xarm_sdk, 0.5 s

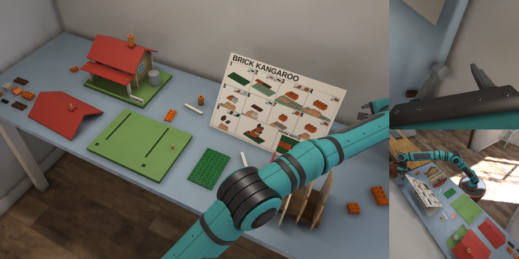R 1071 -306 143, 55 37 -75, 44 63 64, 72. Base. Camera 51 -311 977, 54 41 -74, 60 -80 0
arm.set_servo_cartesian([1070.6, -306.4, 142.6, 139.6, 10.7, 136.3])
arm.set_gripper_position(556)
base.move(0.0, 0.0, 0.0)

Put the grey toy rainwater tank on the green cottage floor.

arm.set_servo_cartesian([1089.2, -312.1, 145.0, 137.6, -18.9, 97.9])
base.move(0.1, -0.1, 0.0)
